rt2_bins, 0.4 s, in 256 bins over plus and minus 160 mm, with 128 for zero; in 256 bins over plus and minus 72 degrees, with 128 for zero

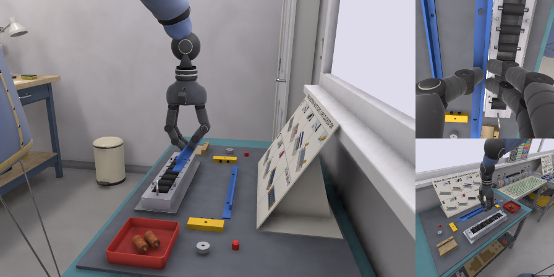R 681 -51 150, 1 0 -100, -97 23 -1, 1, tips 0 -13 176, 15 11 178, -15 10 178. Base. Camera 665 -942 442, 8 95 -30, 100 -8 1

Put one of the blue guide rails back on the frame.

0 72 141 106 128 128 128 255 128 128 128 128 128 128 128 128 128 128 128 128
